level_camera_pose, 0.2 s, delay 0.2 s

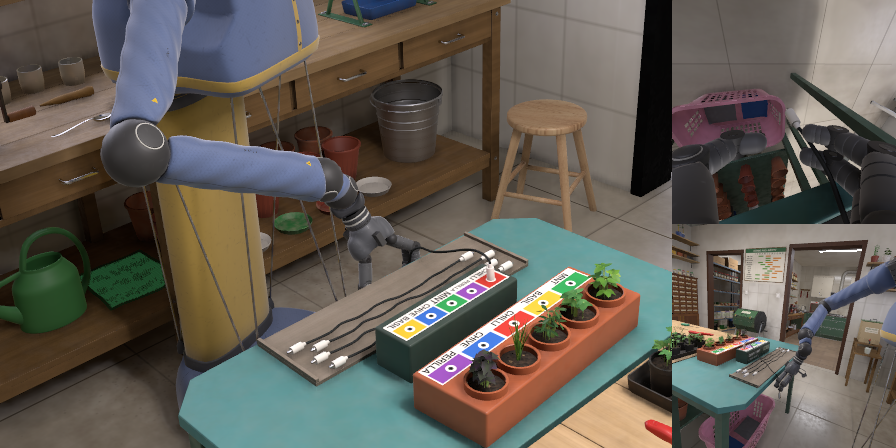R 62 1171 1866, 45 89 -6, 72 -33 62, 39, tips 0 -32 159, 15 30 160, -15 30 160. Base. Camera 1878, -3 47 88, 100 7 0
R516793716545589494572467562039t500500500i500500500m500500500 B500500500

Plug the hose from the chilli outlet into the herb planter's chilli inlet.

R520792720553585501568456559039
